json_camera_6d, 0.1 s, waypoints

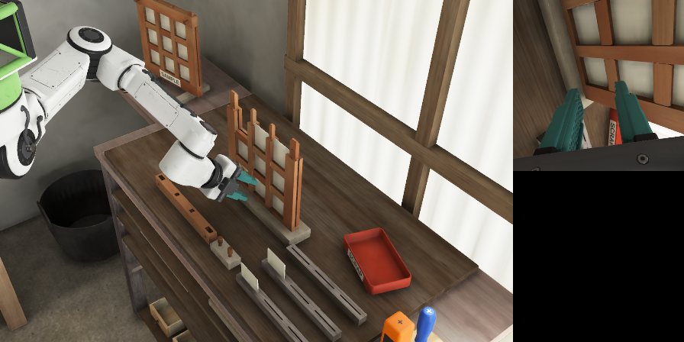R -26 40 1448, 60 25 76, 55 -82 -17, 36. Base. Camera 1980, 0 -77 -64
{"arm": {"position": [-0.026, 0.040, 1.448], "rotation": [-0.576, -0.519, 0.632, 0.551, -0.817, -0.169], "gripper": 0.036}, "base": [0.000, 0.000, 0.000]}

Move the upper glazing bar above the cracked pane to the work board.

{"arm": {"position": [-0.050, 0.004, 1.468], "rotation": [-0.575, -0.522, 0.630, 0.397, -0.851, -0.343], "gripper": 0.036}, "base": [0.000, 0.000, 0.000]}
